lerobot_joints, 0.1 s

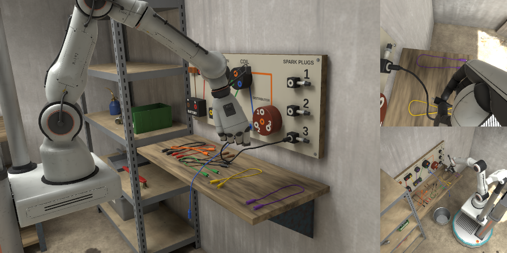R joints 14 16 111 -17 44 96, 645 -119 937, 46 43 -77, -23 -78 -58, 0, tips 24 49 155, 26 78 157, 9 64 89, -14 61 80, -31 60 72. Torso joints 512. Base. Camera -118 -1049 1315, 49 83 -26, 85 -52 -7
{"j1.pos": 14.4, "j2.pos": 16.4, "j3.pos": 111.1, "j4.pos": -17.1, "j5.pos": 43.6, "j6.pos": 96.0, "grip.pos": 0, "thumb_x.pos": 24.4, "thumb_y.pos": 49.3, "thumb_z.pos": 154.5, "index_x.pos": 26.0, "index_y.pos": 77.6, "index_z.pos": 157.0, "middle_x.pos": 9.0, "middle_y.pos": 64.4, "middle_z.pos": 88.8, "ring_x.pos": -14.1, "ring_y.pos": 61.2, "ring_z.pos": 79.6, "little_x.pos": -31.4, "little_y.pos": 59.8, "little_z.pos": 72.2, "t1.pos": 512.4, "forward.pos": 0.0, "left.pos": 0.0, "turn_left.pos": 0.0}

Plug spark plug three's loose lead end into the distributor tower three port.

{"j1.pos": 12.1, "j2.pos": 18.3, "j3.pos": 109.2, "j4.pos": -20.4, "j5.pos": 38.2, "j6.pos": 97.2, "grip.pos": 0, "thumb_x.pos": 29.2, "thumb_y.pos": 75.1, "thumb_z.pos": 140.7, "index_x.pos": 31.7, "index_y.pos": 53.6, "index_z.pos": 141.1, "middle_x.pos": 9.0, "middle_y.pos": 64.5, "middle_z.pos": 88.8, "ring_x.pos": -14.2, "ring_y.pos": 61.5, "ring_z.pos": 79.3, "little_x.pos": -31.0, "little_y.pos": 59.8, "little_z.pos": 72.4, "t1.pos": 512.3, "forward.pos": -0.1, "left.pos": 0.0, "turn_left.pos": 0.0}
